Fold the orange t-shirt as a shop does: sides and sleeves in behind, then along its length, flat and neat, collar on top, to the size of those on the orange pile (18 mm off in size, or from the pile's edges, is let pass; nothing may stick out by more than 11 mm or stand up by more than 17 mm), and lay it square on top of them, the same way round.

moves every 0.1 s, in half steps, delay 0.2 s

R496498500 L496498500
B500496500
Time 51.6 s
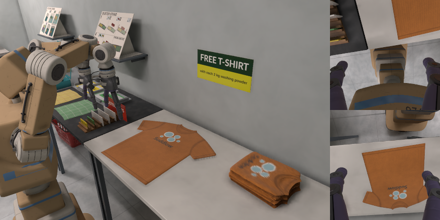C526 R441612483500600500444500583126t500426646i500574647e404553441 L399627541500600500556500417126t500575646i500426647e345563555

B500487500
B500475500
B500463500
B500451500
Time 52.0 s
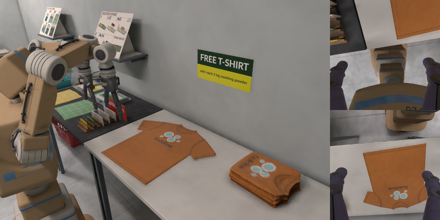C526 R442612481500600500444501583126t500426646i500574647e405553439 L400627539500600500556500417126t500575646i500426647e346563553

B500443500
B500437500
B500434500
B500434500
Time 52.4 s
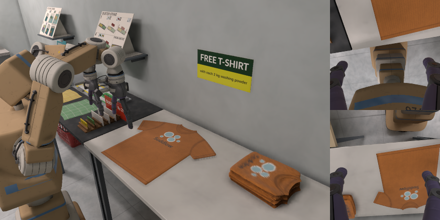C526 R455612463500600500444500583126t500426646i500574647e416553423 L412627521500600500556500417126t500575646i500426647e357563537

B500436500
B500442500
B500451500
B500461500
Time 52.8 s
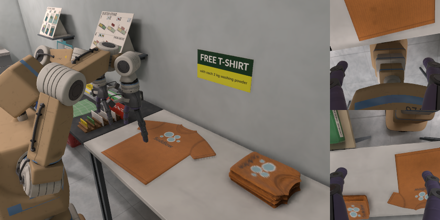C526 R470612440500600500444500583126t500426646i500574647e431553401 L428627498500600500556500417126t500575646i500426647e372563515

R494496506 B500472500
B500486500
hold
hold
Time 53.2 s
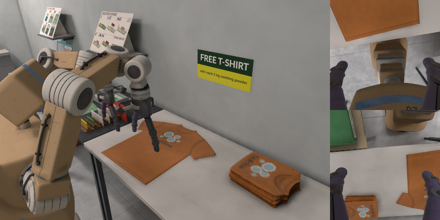C526 R478612428500600500444500583126t500426646i500574647e440553388 L436627486500600500556500417126t500575646i500426647e381563501

hold
hold
hold
hold
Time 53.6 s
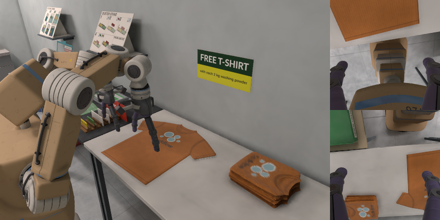C526 R478612428500600500444500583126t500426646i500574647e441553386 L436627486500600500556500417126t500575646i500426647e382563500

hold
hold
hold
hold
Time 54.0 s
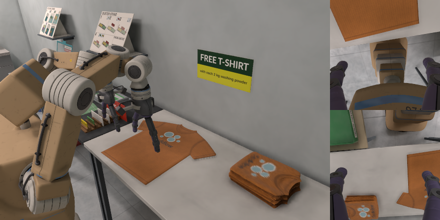C526 R478612428500600500444500583126t500426646i500574647e441553386 L436627486500600500556500417126t500575646i500426647e382563500

R497496499 L496496500
R496484500e500488504 L496484500e495484496
R496466500e500472504 L496468500e490462494
R496452500e497458506 L496452500e485448490
R496444500e490454515 L496444500e485444486
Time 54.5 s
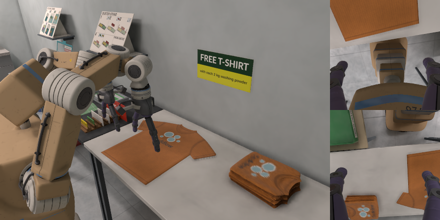C526 R478611428500600500444500583126t500426646i500574647e441552387 L436626486500600500556500417126t500575646i500426647e381562499

R497444499e489456518 L497444499e486446485
R498448501e495458515 L498450501e490450490
R498458501e505460504 L498458501e491452501
R497470502e517464493 L498470501e493456508
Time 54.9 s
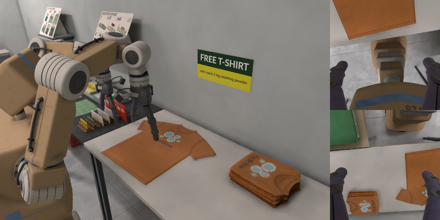C526 R478600428500600500444500583126t500426646i500574647e439542388 L436615486500600500556500417126t500575646i500426647e378550496

Le495476507
R497496499
R497500499
hold
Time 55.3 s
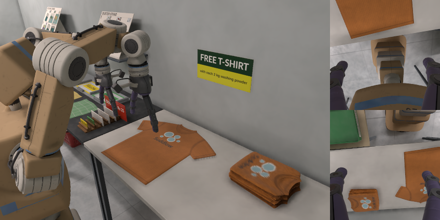C526 R478594428500600500444500583126t500426646i500574647e440535387 L436610486500600500556500417126t500575646i500426647e376542497

hold
B501499501
B506494508
B514487519
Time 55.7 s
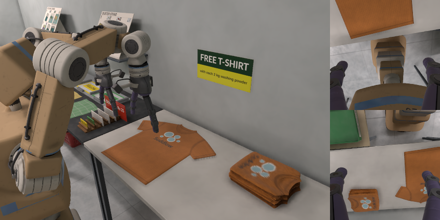C526 R478594428500600500444500583126t500426646i500574647e440536387 L436610486500600500556500417126t500575646i500426647e376542497

B523479531
B531472541
B538467549
B542463554
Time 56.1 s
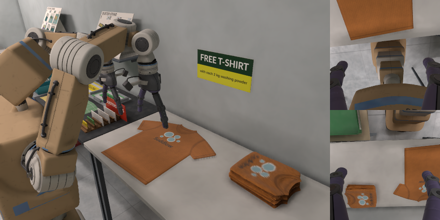C526 R487594434500600500439500579126t500426646i500574647e450536390 L441610489500600500561500421126t500575646i500426647e380542496

B545461557
B545461558
B543462556
B539466550
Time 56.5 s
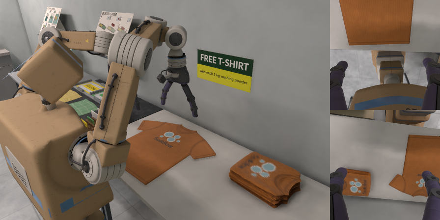C526 R509594450500600500427500568126t500426646i500574647e477536401 L455610498500600500573500432126t500575646i500426647e392542495

B533471542
B525478532
B516485521
B507493510
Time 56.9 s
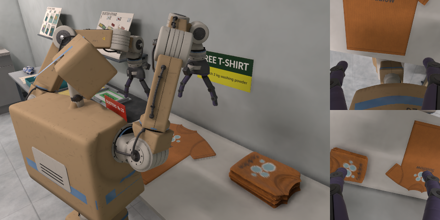C526 R526594467500600500418500558126t500426646i500574647e502536414 L465610507500600500582500442126t500575646i500426647e404542495

hold
hold
hold
hold
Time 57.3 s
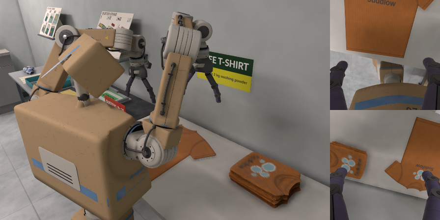C526 R528594470500600500417500555126t500426646i500574647e508535418 L466609508500600500583500445126t500575646i500426647e406542496

hold
hold
hold
R498504504501492497500t500505500i500494500 L494504497500492500500t500495500i500506500
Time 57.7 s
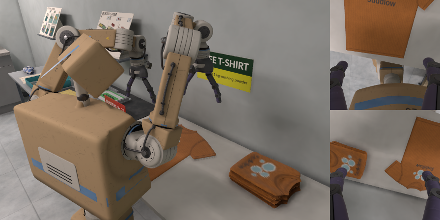C526 R528594471500600500417500555126t500426646i500574647e508536419 L467610509500600500583500445126t500575646i500426647e407542495

R502512511501486495500t500512500i500488500 L494510497501484502500t500488500i500512500
R504518514501482495500e509502499 L494514497499480503500t500488500i500512500
R502518515501480495500t500510499i500490499 L493514495499480503500t500490500i500511500
R501516513500478493500t500507500i500489500 L492514493498480501500t500493500i500511500
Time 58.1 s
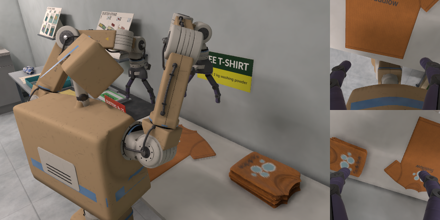C526 R529596472502600500413502550115t500434647i500565647e510536419 L466611508499600500587501451116t500567646i500434647e407542496

R502518515502476492500t500506500i500489500 L490514494501478502500t500495500i500511500
R501520518502476492500t500505500i500488500 L491516496501476502500t500495500i500511500
R503520517502476492500t500506500i500489500 L492518493499476503500t500494500i500511500
R501522518502476492500t500507500i500488500 L492518493499474503500t500493500i500511500
